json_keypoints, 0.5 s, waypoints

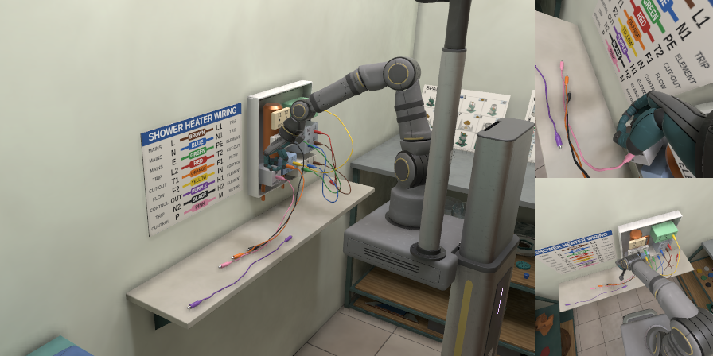R 478 100 226, -10 -11 -99, 86 49 -14, 0, tips 14 33 90, 16 42 92, 6 37 58. Base. Camera -510 1363 835, 59 -72 -37, -77 -63 1
{"arm": {"points": [490.5, 113.2, 344.8, 469.7, 95.0, 227.6, 486.9, 104.9, 224.7], "thumb": [14.4, 33.2, 90.5], "index": [16.4, 42.2, 91.6], "middle": [5.6, 36.6, 57.7]}, "base": [0.0, 0.0, 0.000]}

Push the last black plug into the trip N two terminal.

{"arm": {"points": [486.8, 122.3, 281.2, 462.4, 137.2, 164.2, 482.2, 140.3, 162.2], "thumb": [15.4, 35.4, 89.8], "index": [16.5, 40.6, 90.5], "middle": [5.6, 36.6, 57.9]}, "base": [0.0, -0.1, 0.000]}
